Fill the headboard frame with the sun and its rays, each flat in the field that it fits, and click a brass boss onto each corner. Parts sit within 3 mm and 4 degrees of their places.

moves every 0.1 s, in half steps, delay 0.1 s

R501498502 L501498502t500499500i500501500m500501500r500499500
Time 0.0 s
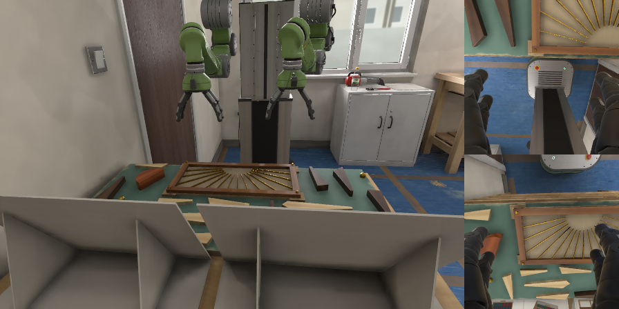C524 R470561471500600500599500487126t518426647i518574647m482574647r482426647e484526542 L548561467500600500401500513126t518574647i518426647m482426647r482574647e581525531

R489502497500490500500t500506500i500494500m500494500r500506500 L511500487500496500500t500494500i500506500m500506500r500494500
R470508491500476500500t500512500i500489500m500489500r500511500 L527502462500488500500t500488500i500512500m500512500r500488500
R446516481500458500500t500511500i500489500m500489500r500511500 L544506430500480500500t500489500i500512500m500512500r500488500
R425520471500440500500t500509499i500489499m500489499r500510499 L559506404498476501500t500491500i500511500m500511500r500489500
R413522466498430501500t500506500i500489500m500489500r500511500 L575506400498474501500t500494500i500511500m500511500r500489500
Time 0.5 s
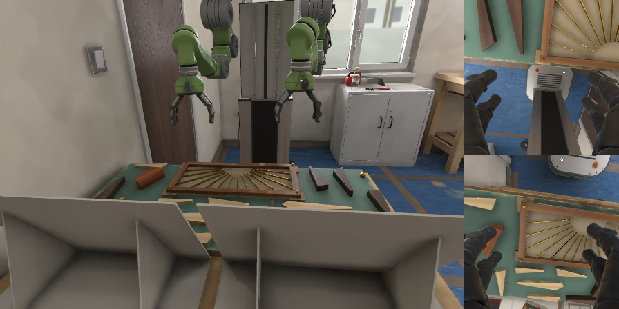C524 R462563468500600500600500508108t518438647i518562647m482562647r482438647e483526539 L554562457500600501400500503107t518562647i518439647m482439647r482561647e580525527

R410524465498426501500t500505500i500489500m500489500r500511500 L589506413497472499500t500495500i500511500m500511500r500489500
R410522474498424501500t500505500i500488500m500488500r500512500 L605506447497470499500t500495500i500511500m500511500r500489500
R414520485498424501500t500507500i500489500m500489500r500511500 L623506483497470499500t500493500i500511500m500511500r500489500
R419520510496426502500t500508500i500489500m500489500r500511500 L634504507497468499500t500492500i500511500m500511500r500489500
R424522540496428502500t500508500i500488500m500488500r500512500 L638506515499466498500t500491500i500512500m500512500r500488500
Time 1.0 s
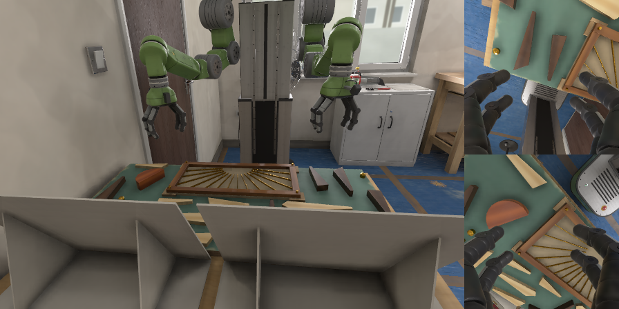C524 R440570461501600501574498568081t518448647i518545647m482545647r482454647e475524528 L580564442499600500403499478082t518552647i518455647m482455647r482545647e582526515

R426524561497428504500t500509500i500488500m500488500r500512500e488508525 L637506514499466498500t500491500i500505500m500505500r500495500
R428524564499430503500t500509500i500495500m500495500r500505500e488510525 L638508511501466497500t500491500i500505500m500505500r500495500
R435520556499438503500t500509500i500495500m500495500r500505500e489514517 L623506508501470497500t500492500i500503500m500503500r500496500e520500491
R447516545501450502500t500511500r500503500e488510511 L600506507501476497500t500500499r500498500e525492491
R468510529501468502500t500504500i500491499m500491499r500509499 L562502505499484498500t500491499i500517497m500517497r500483497e517494493
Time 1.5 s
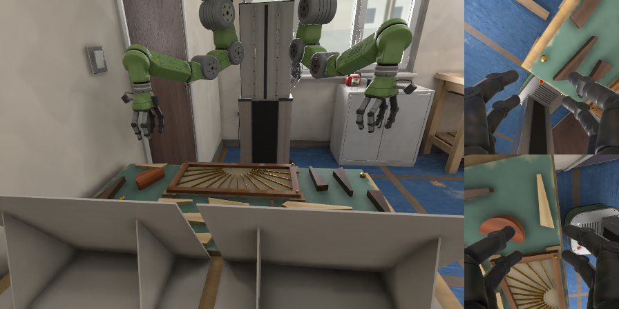C524 R421575474500600500523500597056t518461647i518534647m482534647r482466647e471526532 L613566445499600500413499452059t518539647i518464647m482464647r482536647e591526515

R485504515t500515497i500475493m500475493r500525493 L527500503t500497500i500501500m500501500r500499500e507498496
Rt500503500i500501500m500501500r500500499 Lt500496500i500498500m500498500e500502500
R501498502500500500500i500507501m500507501r500493501 Lr500507501
hold
hold
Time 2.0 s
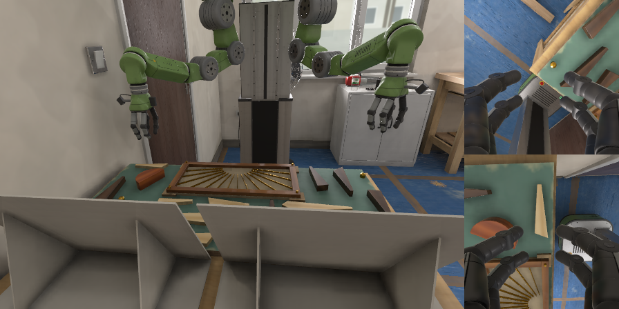C524 R418577477500600500513500599042t518470647i518528646m482528646r482472646e470526533 L618566445500600500415500447052t518535646i518467647m482467647r482533647e593526515

hold
hold
R500498504
hold
hold
hold
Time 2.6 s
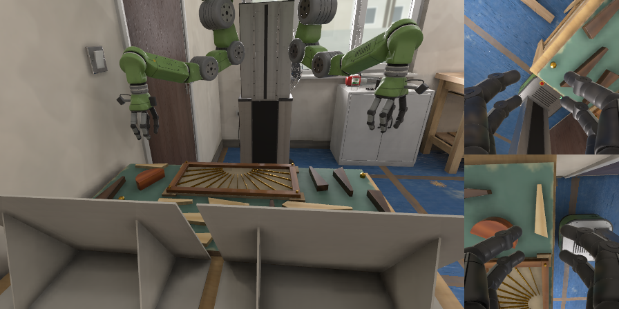C524 R418576477500600500513500599046t518469647i518531646m482531646r482469646e470526533 L618566445500600500415500447053t518535646i518466646m482466646r482534647e593526515

R500500500 L501500502
R500508500 L501508502
R501522502e500524500 L501522502e501526497
R502538504e501542502 L501538502e501542497
R502552504e501554502 L501552502e500552500
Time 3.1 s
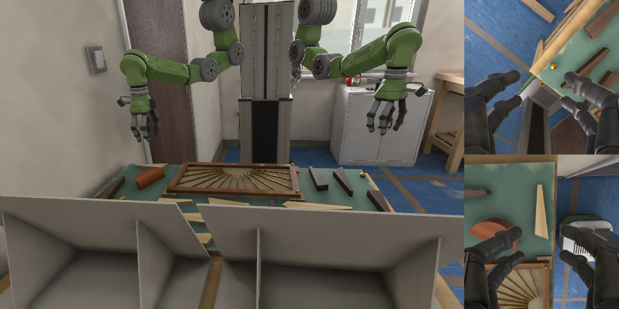C524 R418580477500600500513500599046t518469647i518531646m482531646r482469646e470528533 L618569445500600500415500447053t518535646i518466646m482466646r482534647e593528515

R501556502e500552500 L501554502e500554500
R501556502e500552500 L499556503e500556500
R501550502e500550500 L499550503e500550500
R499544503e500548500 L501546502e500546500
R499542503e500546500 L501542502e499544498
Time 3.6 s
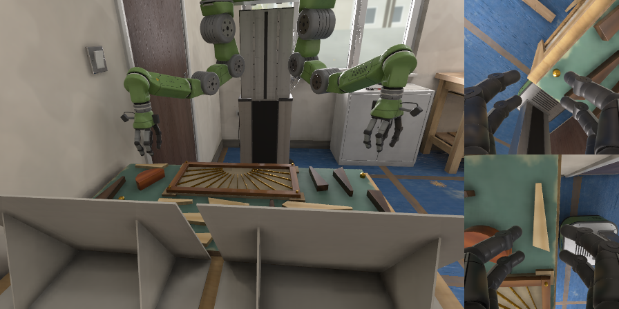C524 R419594477500600500514500599046t518469647i518531646m482531646r482469646e470541533 L618583445500600500415500447053t518535646i518466646m482466646r482534647e593541515

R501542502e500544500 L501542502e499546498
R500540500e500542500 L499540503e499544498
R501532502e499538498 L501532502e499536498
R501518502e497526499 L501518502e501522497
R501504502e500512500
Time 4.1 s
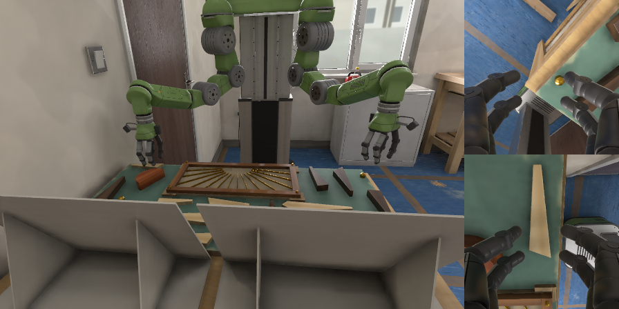C524 R419603477500600500513500599046t518469647i518531646m482531646r482469646e470552533 L619593445500600500415500447053t518535646i518466646m482466646r482534647e593552515

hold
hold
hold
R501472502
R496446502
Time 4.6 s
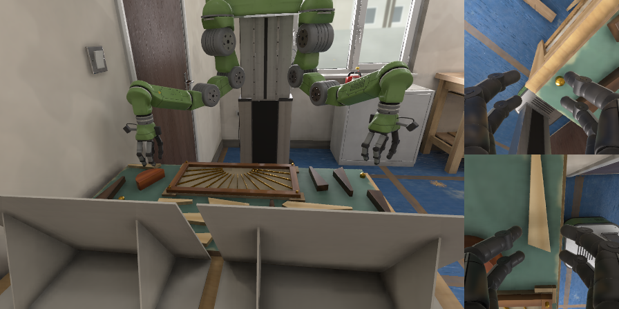C524 R419603477500600500514500599046t518469647i518531646m482531646r482469646e470554533 L619593445500600500415500447053t518535646i518466646m482466646r482534647e593553514

R485452501e485482490
R472484504500502500500
R463510504
R462524502
R476542502
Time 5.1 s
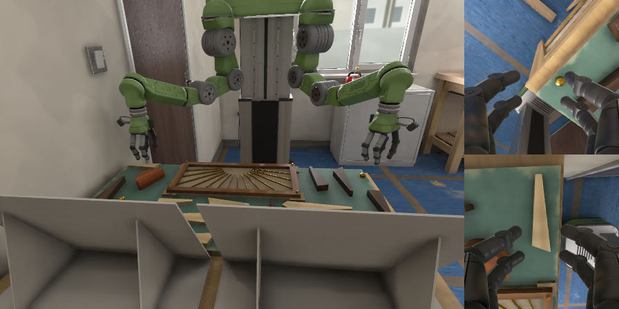C524 R413597477500600500514500599046t518469647i518531646m482531646r482469646e466551531 L619593445500600500415500447053t518535646i518466646m482466646r482534647e593553514

R492550502
R501534502
hold
hold
hold
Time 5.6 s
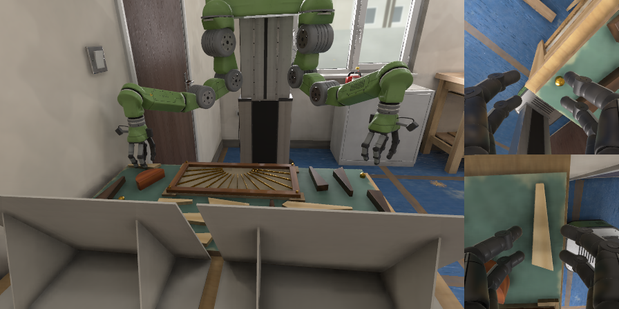C524 R411605477500600500514500599046t518469647i518531646m482531646r482469646e465555530 L619593445500600500415500447053t518535646i518466646m482466646r482534647e593553514

R501514502t500503500i500498500m500498500r500502500
R503528501t500509500i500492500m500492500r500508500
R503524501t500512500i500489500m500489500r500511500
R501506502498500501500t500512500i500489500m500489500r500511500
Rt500513500i500489500m500489500r500511500
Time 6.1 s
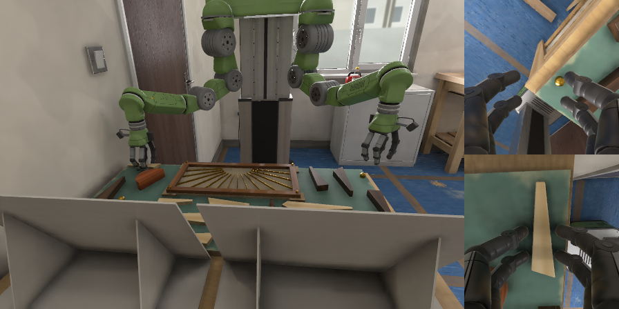C524 R411609477500600500514500599029t518478647i518523646m482523646r482476646e465557530 L619593445500600500415500447053t518535646i518466646m482466646r482534647e593554514

Rt500506500i500489500m500488500r500511500
Rt500500499i500495500m500501500r500499500
R501496502t500505497i500494497m500493497r500507497
R501466502t500512495i500489494m500486494r500515493
R504432500500502500500t500516494i500484492m500480492r500521491
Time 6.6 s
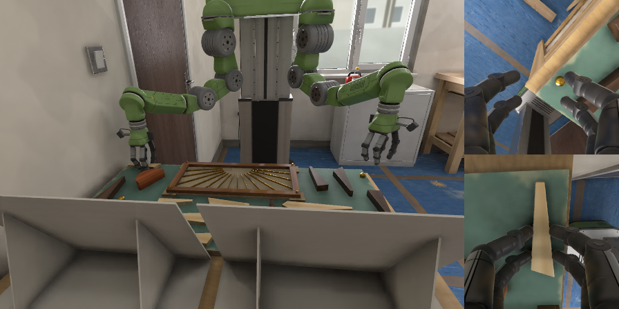C524 R411608477500600500514500599017t518484647i518517647m482520647r482480647e465557531 L619593445500600500415500447053t518535646i518466646m482466646r482534647e593554514

R526434490500510500500t500514495i500483493
R555460479500520500500r500519493
R585484465500530500500t500512495
R608494455500536500500
R619498451501540497500
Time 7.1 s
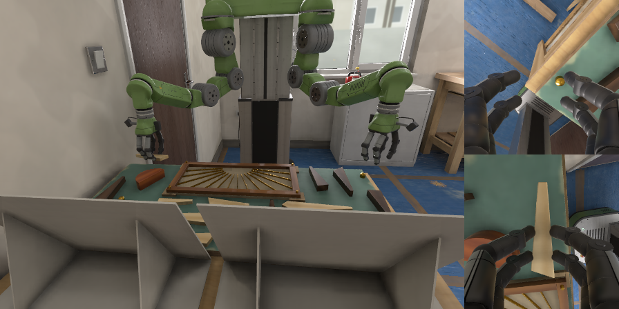C524 R424597472499600499530501595015t518486646i518517646m482520647r482481646e469553531 L619593445500600500415500447053t518535646i518466646m482466646r482534647e593554514

R621500450501540497500e534508495
R621500450499540498500
R621500450499538498500
R619500451499538498500
R618498449499540498500e523504471
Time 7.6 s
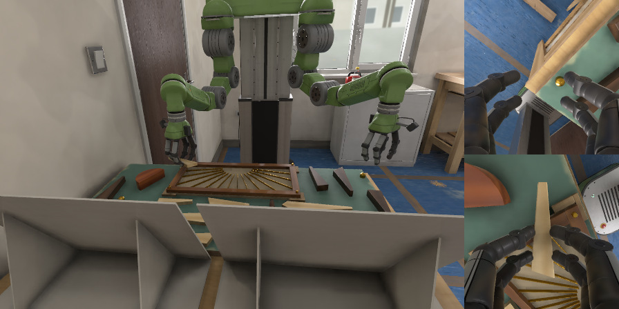C524 R455597459499600500561501580015t518486646i518517646m482520647r482481646e478557529 L619593445500600500415500447053t518535646i518466646m482466646r482534647e593553514

R620498448499542498500e525498466
R620498448498540496500e527494462
R621498450498540496500e530496459
R621498450499540498500
R618498449499538498500
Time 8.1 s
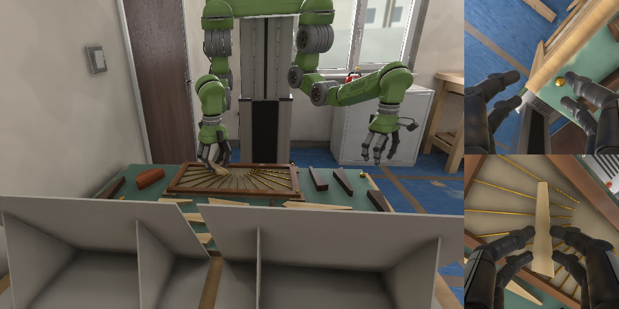C524 R485597446499600500585501553015t518486646i518517646m482520647r482481646e485556521 L619593445500600500415500447053t518535646i518466646m482466646r482534647e593554514

R616498450499536498500
R598506458498530496500
R574512469496524497500
R539510483497514499500
R513502495
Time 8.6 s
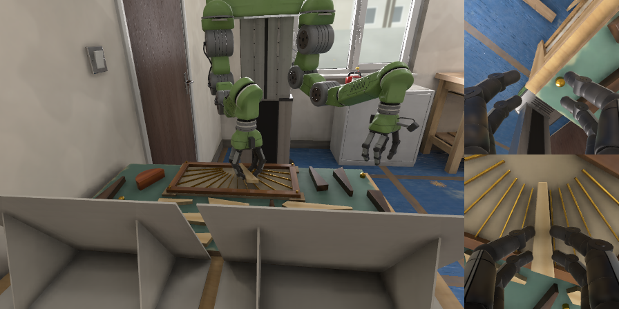C524 R510599435499600500596501529015t518486646i518517646m482520647r482481646e494557508 L619593445500600500415500447053t518535646i518466646m482466646r482534647e593554514

hold
R496498502498500496500
hold
hold
hold
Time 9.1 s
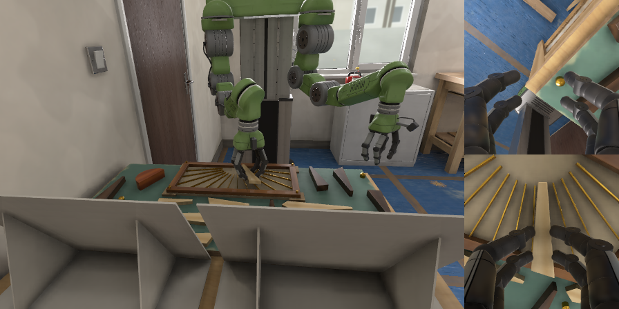C524 R511599435500600500596500528015t518486646i518517646m482520647r482481646e495558508 L619593445500600500415500447053t518535646i518466646m482466646r482534647e593554514

hold
hold
R496498502
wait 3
R497516504500496500500
R496532505498494501500
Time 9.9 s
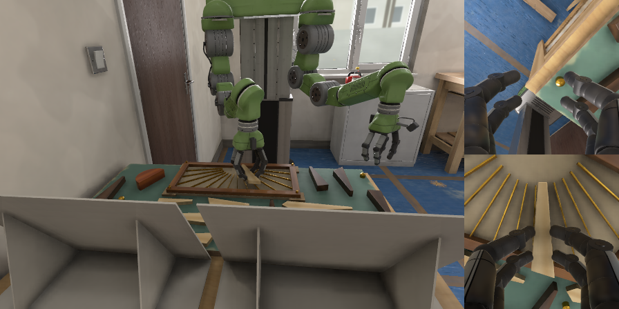C524 R510599435500600499596500528015t518486646i518517646m482520647r482481646e495558508 L619593445500600500415500447053t518535646i518466646m482466646r482534647e593554514

R496532502
R498518496
R500512496
R501510497
R500506500
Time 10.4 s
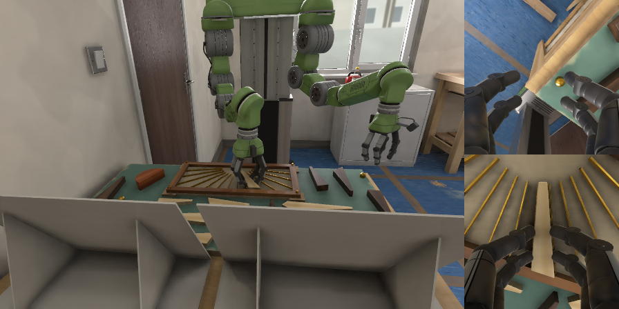C524 R510606434500600499595500530015t519486646i518517646m482520647r482481646e495561508 L619593445500600500415500447053t518535646i518466646m482466646r482534647e593554514

hold
hold
hold
Rt500506498i500491497m500490497r500509497 L502498508500496500500
R496506502t500499500i500499500m500499500r500501500 L507498512500494500500
Ri500501500m500501500r500499500 L509498516500492500500
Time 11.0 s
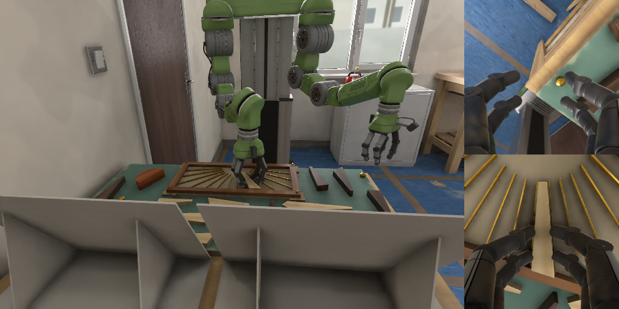C524 R510606434500600499595500530015t519486646i518517646m482520646r482481646e495561508 L619593446500600500416500446053t518535646i518466646m482466646r482534647e593554515

Rt500499500i500501500m500501500r500498500 L509498516500492500500
Rt500498500i500502500m500502500r500498500 L504498511
R497494504t500497500i500502500m500502500r500497500
R497462504t500488500i500509500m500508500r500492500
R499430503500496500500t500486500i500514500m500513500r500489500
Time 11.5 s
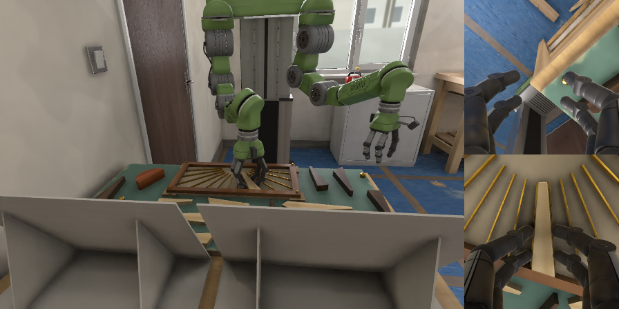C524 R510606434500600499595500530022t519483647i518520646m482524647r482478646e495561508 L621593448499600500418499442053t518535646i518466646m482466646r482534647e593554517

R504438503500484500500i500510500m500508500r500492500
R508470502503468501500i500505500m500502500r500496500
R512494505503448501500
R515498503500434500500
R515498503500430500500
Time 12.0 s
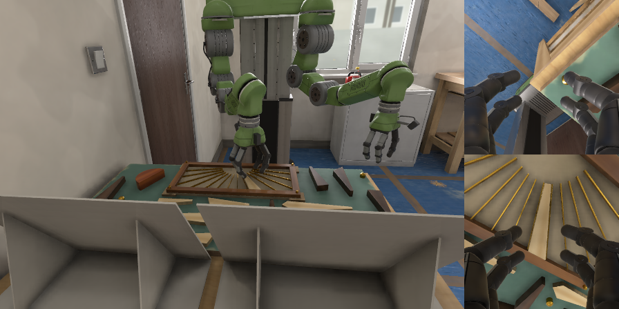C524 R512596434500600500587500550047t519469647i518532646m482532647r482469647e496555507 L621593449499600500418500442053t518535646i518466646m482466646r482534647e593554517

R514498504500428500500
R516498505500428500500 L499498503
R516500505500430500500
R514502504500440500500
R509506504500456500500
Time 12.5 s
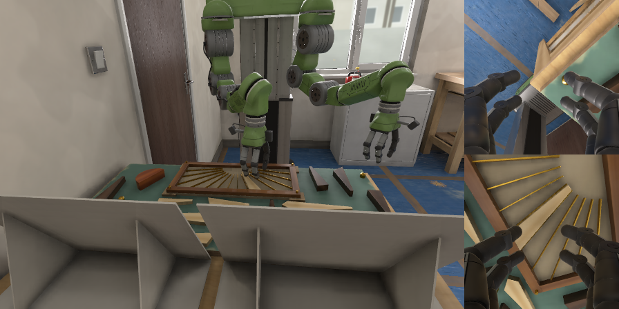C524 R516596435500600500540500592047t519469647i518532646m482531647r482469647e497552507 L621593448500600500418500442053t518535646i518466646m482466646r482534647e593554517

R504506503500476500500
R499502503
hold
hold
hold
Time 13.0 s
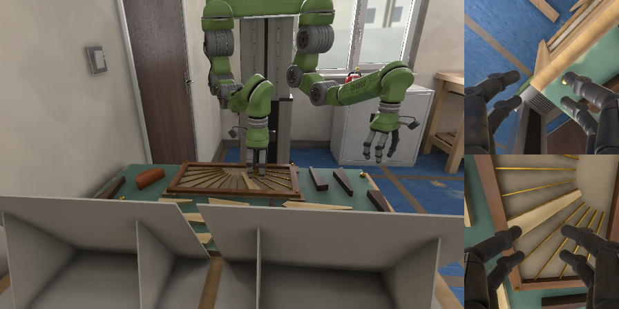C524 R517597435500600500520500598047t519469647i518532646m482531647r482469647e498551507 L621593448499600500418500442053t518535646i518466646m482466646r482534647e593554517

hold
hold
L497498504
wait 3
L499498503 B503498500
B512490500
B524480500
L491498496501500497500 B536471500
